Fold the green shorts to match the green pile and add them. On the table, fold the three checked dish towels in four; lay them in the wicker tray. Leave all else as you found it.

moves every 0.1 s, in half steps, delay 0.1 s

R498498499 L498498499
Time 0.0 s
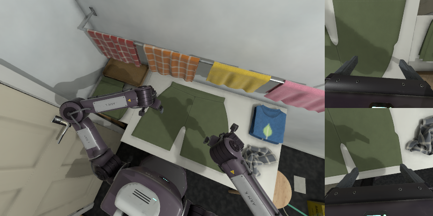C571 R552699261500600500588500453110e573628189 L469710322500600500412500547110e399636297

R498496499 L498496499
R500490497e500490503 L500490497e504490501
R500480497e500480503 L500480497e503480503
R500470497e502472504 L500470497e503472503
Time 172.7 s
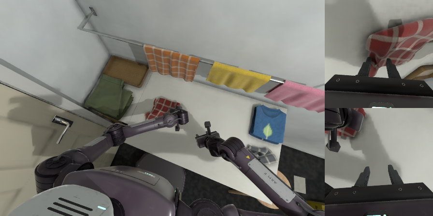C571 R539715281491592538596498527048e590624201 L500741327481586547405471515039e424679276

R480500511500478497500 L487446494492500491503
R478502510500476497500 L487452494494500492500
R477502512500474497500e501500533 L487464494492502493500
R477502512500472497500e497504534 L483470496494502495500
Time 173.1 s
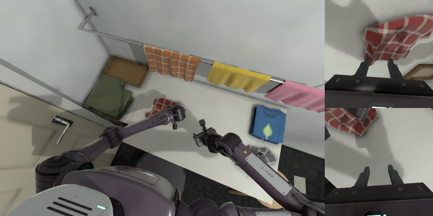C571 R534716284486593535589496546048e591625206 L499730326488590542404479517047e419682273

R477502514500472497500e497506534 L479472497494500495500
R474504512498472496500 L477474496493500496500
R473502516501472496500 L474476496493502496503
R473504516501472496500 L474476496491502495500
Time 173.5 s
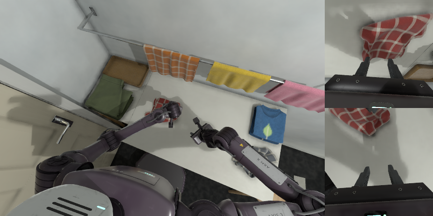C571 R529717287481593531577494564048e590626214 L495724325492593537403484519047e416684269

R473504516500472497500 L471476496491502495504
R473502519500472497500 L469478496494502495500
R470502519500472497500 L464480498494502495500
R469504521501472496500 L462482501493502496500
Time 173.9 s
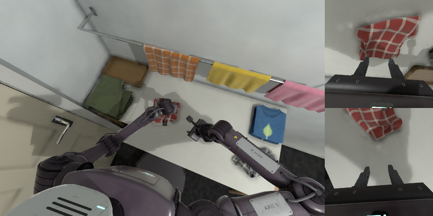C571 R524718291477594527561492579048e589628222 L489719325496595531403489522051e414687263

R469504521501472496500 L460484500493502496500
R470504522498472496500 L459486499493502496500
R467504522498472496500 L457488500494500495504
R466504524501472496500 L455490500494500495500
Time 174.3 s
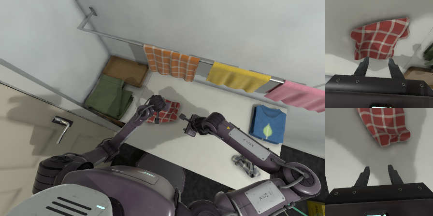C571 R517719296475594521542491590048e586630232 L480715325500597525403494524051e413689257

R466504524501474496500 L453494499493502496500
R473504519500478497500 L463496500493502496500
R481502513501484498500 L473498500
R490500505 L484500500
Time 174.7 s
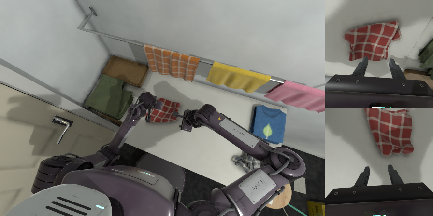C571 R510720301473595516523490597048e581631242 L471714326504598520403499525055e414691250

L494498498500500500500
hold
hold
L497500503504506501500
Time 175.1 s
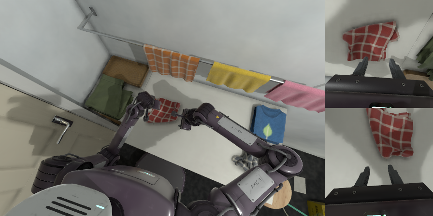C571 R510720302473595516520490597048e580631244 L470714326505598519403500525055e414691248

L496502507508512499496
L495502512513518501500
L494502513514520502493
L495502514516522500500
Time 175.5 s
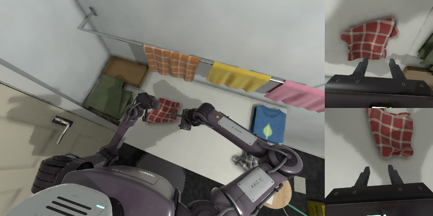C571 R510721302473595516520490597048e580631244 L469715327506597525406497533051e411691248

L495502514516524500497
L495502514516522500500
L495502514516522500500
L495502514516522500500
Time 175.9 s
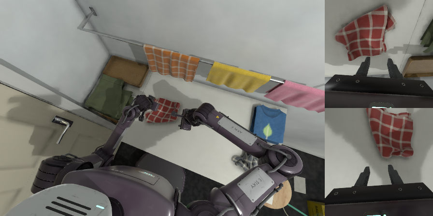C571 R510720302473595516520490597048e580631244 L469715331510593535413492548045e405692248

L495500514516522500495
L495500514516522500500
L497502513517524502497
L497502513517524502500
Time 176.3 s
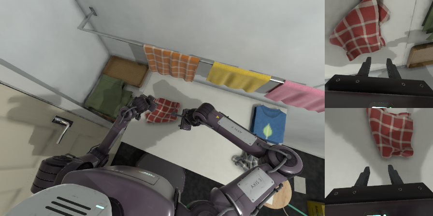C571 R510720302473595516520490597048e580631244 L468716335516589543422485561040e399691249

L495500514516522500497e461492517
Re496496507 L497500513516522500500
L497500513516522500500
L496500510511516499500
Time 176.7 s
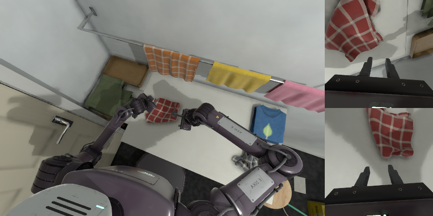C571 R509720302473595516520490597048e580631244 L468716338524583550434475571034e389689252

L498500506508512499500
hold
hold
hold
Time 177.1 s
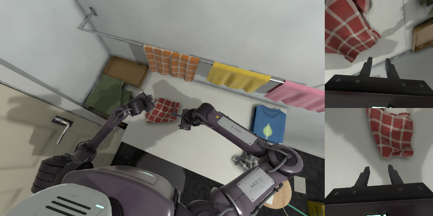C571 R509720302473595516520490597048e580631244 L467717340529580553442470576034e384687254

hold
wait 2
Le486488525
Le471474546
L497498500e467468556
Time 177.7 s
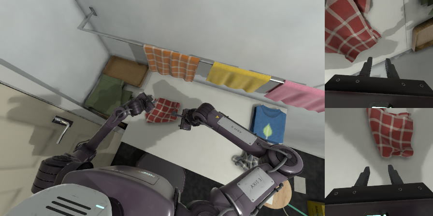C571 R509720302473595516520490597048e580631244 L468717340529580553441471576034e383686256

Le470466556
Le473462556
R498498499 Le474456557
Le478454555
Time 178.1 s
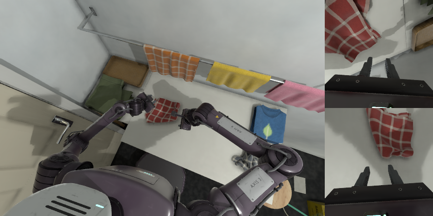C571 R509721302473595516520490597048e580631244 L467717340529579554441470575034e375678268

Le482452554
Le485450553
Le489448552
Le492446549
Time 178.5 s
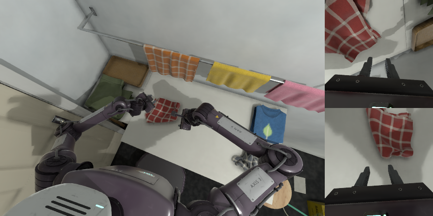C571 R509721302473595516520490597048e580631244 L467717340529579554441470575034e371667280

Le497446546
Le500446543
L500500497e503444542
Le507448538
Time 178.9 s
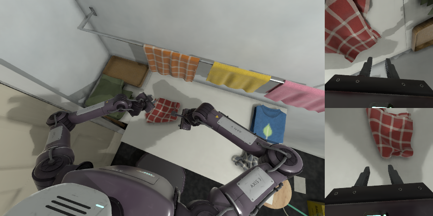C571 R509720302473595516520490597048e580631244 L467717340529579554441470575034e369655290

L498498499
hold
hold
R500498503500496497500 L494498495502508504500
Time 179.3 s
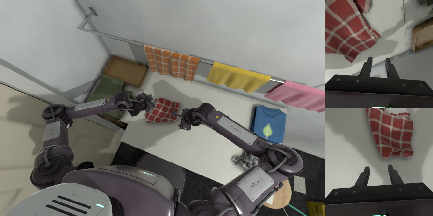C571 R509721302473595516520490597048e580631244 L467717340529580553441471575034e370648294

R501498508501490496500 L489498491502518507500
R499496513501486496500 L485496490505524510500
R501494517501486493500 L484496488505528512500
R501494517502484491500 L482496487505530512500e483476498
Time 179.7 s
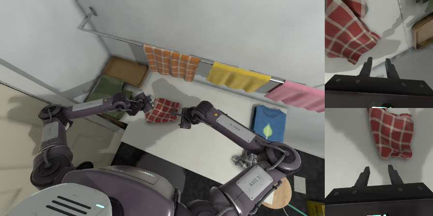C571 R510720304475596514513489598048e579630246 L465716339531580552452466581034e367646293

R498496517502484491500 L482496487505532512500
R497496519504484493500 L482496487507532514500
R498494517502484494497 L484496488507532514500
R497494516501484493500 L485496490505530512500
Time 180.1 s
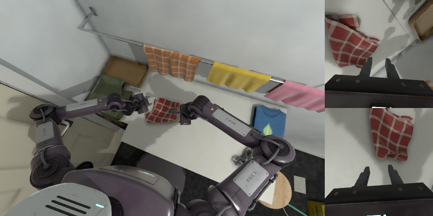C571 R509719309479597513501487599048e576629251 L461716336534581547476459588034e363641292

R497496519502484491500 L485496487504530514500
R494496519504484493500 L485498487504530514500
R494494519504484493500 L485498490505532512497
R494494519502484491500 L486496488507532514500
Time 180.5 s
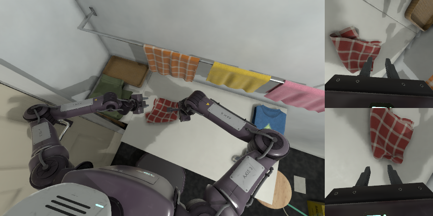C571 R509719313483598512487486598045e572628256 L458715334536583542502455589034e360638291

R491494519501484493500 L486496488507530514500
R491496519502484494500 L489496488504530514500
R493496518504484493497 L488496489504530514500
R493494518504484493500 L489496491507530514500
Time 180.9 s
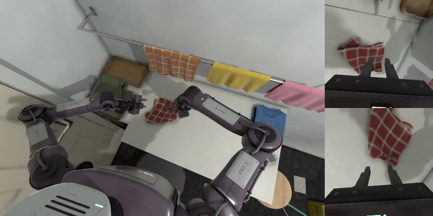C571 R507718318486598511474485596045e568626262 L455715332537585536528453583031e358636290

R490494518504484493500 L491496489507530514500
R490494518502484491500 L491496489505532512500e505486507
R490494518502484491500e470486525 L491496489504532514500
R487494518501484493500 L492496491507530514500
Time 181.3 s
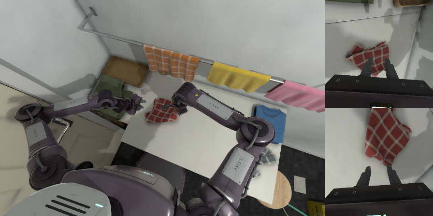C571 R505717322491599512462485591042e563625266 L453714330536588531552453572031e357633290

R489494519502484494500 L494496489507530514500
R488496516504484493500 L494496492504530514500
R488494516504484493500 L497496492504530514500
R487494518502484491497 L497498492505530512500
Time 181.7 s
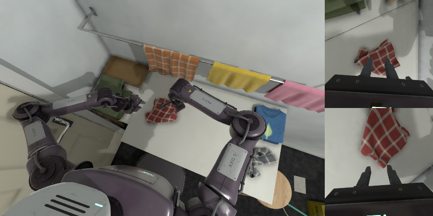C571 R502716327495599513450486585042e557622271 L451714329534590526571457555031e358631291

R486494517502484491500 L497496492507532514500
R484494518502484494500 L497496492505532515500
R484494518502484494500 L497496492504530514500
R484494518504484493500 L498496493505530512500
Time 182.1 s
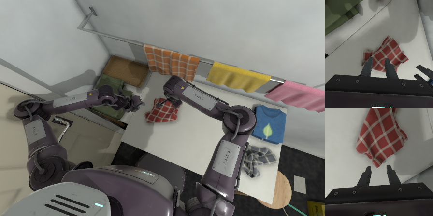C571 R499715331499599514439488578039e551621274 L450713327530593522587464534031e360630293

R481492518504484493500 L498496493507530514500
R480492520504486493500 L498496490507530514500
R479494518502484491500 L499494492505530512500
R477494520501484493500 L498496493504532514500
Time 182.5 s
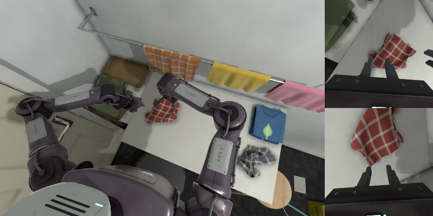C571 R495714336502599516430490571039e543619278 L449713326526594520595471514031e362628295

R476494521502484494500 L498496493505532515500
R474494520504484493500 L500496494507530514500e521488516
R474492520504484493497 L500496494507530514500
R474492520504484493497 L501496493505530512500
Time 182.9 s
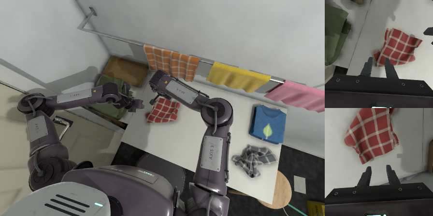C571 R489713342506598518420494560039e534618281 L449712325520596518598482487031e365626298

R472494520504484493500 L501494493504530514500
R470494522502484494500 L501494496505530515500
R472492520502484494500 L501496496505530512500
R480492514502488494500 L502498494505524510500
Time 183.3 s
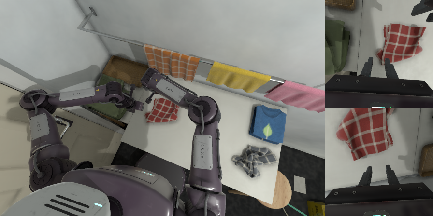C571 R482712347509597521413498550036e524618283 L449711325514597518593494464031e369624301

R485494508501492496500 L501496496503516508500
R493496502501496498500 L503496497
hold
R503500497 L503498497500500500500
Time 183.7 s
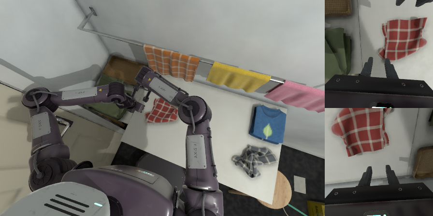C571 R478711350511597522410500544036e518618283 L449711324511598519588500452031e371624302

hold
hold
R501506496e492508501 L501508498e503506503
R501520496e492522501 L501522498e503520503
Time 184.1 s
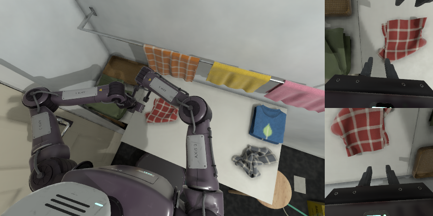C571 R479711350511597522410500544036e518618283 L449711324511598519588500452031e371624302

R503536497e492540501 L503536497e503536503
R503548497e492550501 L501546496e502546501
R503552497e492554501 L500552497e502550501
R501546498e493550499 L500548497e502548501
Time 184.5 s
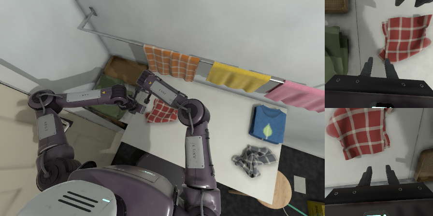C571 R479719350511597522410500544036e518625283 L449719324511598519588499452031e371631302

R501542498e494548500 L501544498e502546501
R501542496e494548500 L501542498e502546501
R502542494e494548500 L501540496e502544501
R503536497e494544500 L501536496e502542501
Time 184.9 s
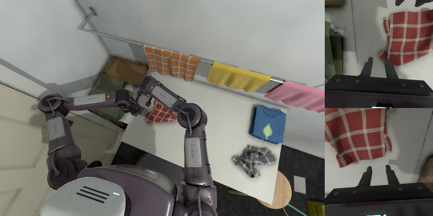C571 R478730350511597522410500544036e517635283 L449730324511598519588499452031e371641302

R503526497e497538500 L501528498e499536502
R503512497e497524500 L501512498e502522501
hold
hold
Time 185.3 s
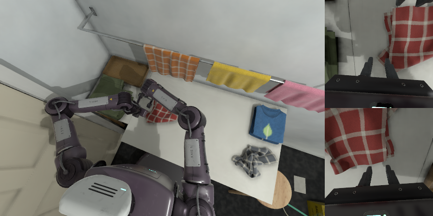C571 R479736350511597522410500544036e518642283 L449736324511598519588499452031e371648302

R501500496
hold
hold
R501504496 L501504498
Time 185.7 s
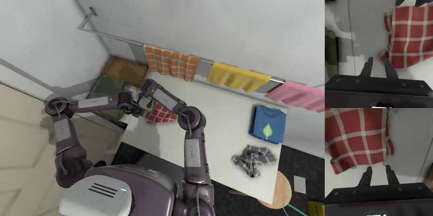C571 R479736350511597522410500544036e518642283 L449736324511598519588499452031e371648302

R501510496 L501510498
R501516498 L501518498
R501518498 L503522500
R501520498 L503522500
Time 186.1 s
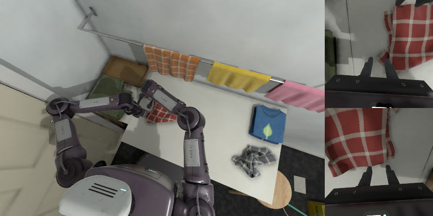C571 R478739350511597522410500544036e517644283 L449739324511598518588500452031e372649302

R503522497 L503522500
R501522496 L501522498
R501518498 L503522500
R501516498 L503518500
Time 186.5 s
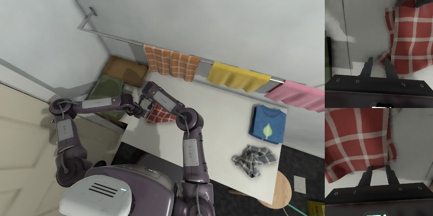C571 R479744350511597522410500544036e516647283 L449744325511598519588500452031e373652302

R501512496 L501512498
L501506498
R503500497
hold
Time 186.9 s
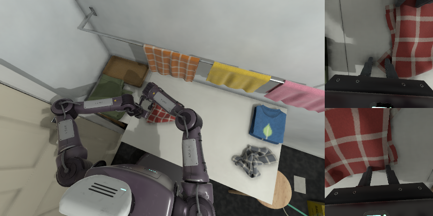C571 R478746350511597523410500544036e515648283 L449747325511598519588499452031e373653302

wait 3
R504498495 L503498497
R505498494 L504498495
hold
hold
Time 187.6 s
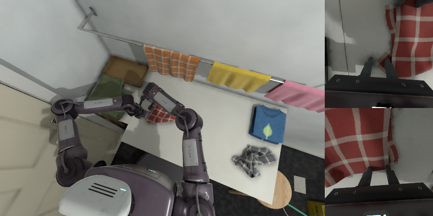C571 R479746350511597522410500544036e516648283 L450747325511598519588499452031e373654303

hold
R501500496 L501502498
R503502497500500500493 L501504498500500500495
hold
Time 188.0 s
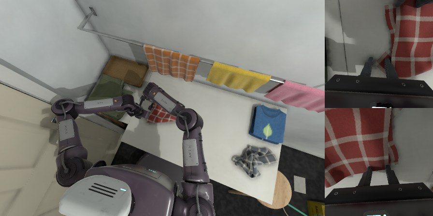C571 R479747350511597523410500544036e516648283 L450747325511598519588499452031e374654303

hold
R503500497500500500504
R501500498500500500514
R500500497
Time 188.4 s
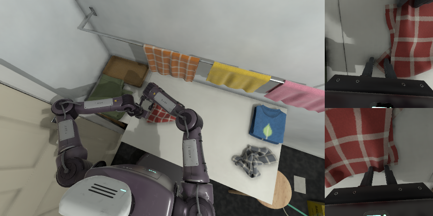C571 R479747350511597522410500544029e516649283 L450747325511598518588499452026e373654303

R500500497500500500496 L498502499502500501494
R503500497 L500502497
R503500497500500500490 L501502496500500500496
R503500497500500500490 L503502497
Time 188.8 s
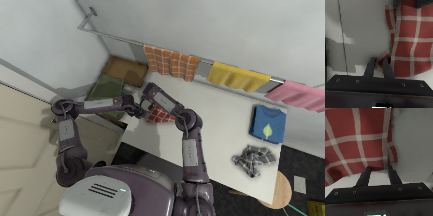C571 R479747350511597522410500544044e515649283 L450747325511598519588499452020e374654303

R503500497500500500490 L503502497502500501495
R503500497502500501490
R503500497502500501490 L501502496499500502497
R501500498500500500490
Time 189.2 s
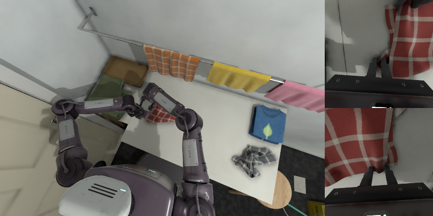C571 R479747350511597523410500544025e516649283 L451747325511598519587499452007e374654303

R498500499500500500490 L503502497500500500497
R500500497500500500490
R500500497500500500490 L502502494
L504502495
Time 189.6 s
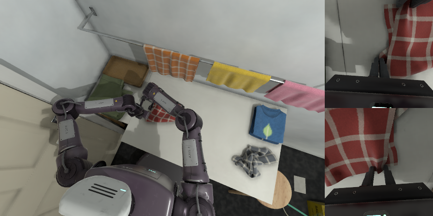C571 R479747350512597522410501544023e515649283 L451747324511598519588499452002e374654303

R503500497502500501492 L504502495
R503500497502500501493 L504502495
hold
hold
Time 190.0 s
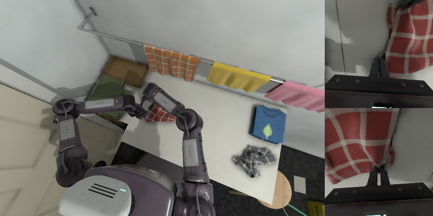C571 R479747350511597523410500544007e516649283 L451747324511598519588499452002e375654303

hold
hold
R503492497 L501496496
R505482494 L500490497
R508472494500500500495 L498480499
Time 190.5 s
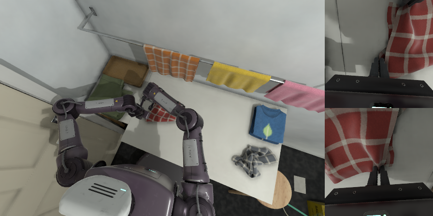C571 R479746350511597523410500544006e516648283 L451747324511598519588499452002e375654303

R509464492 L498474499
R509462492 L497472500
R511464494 L497474500
R509464492 L497474500
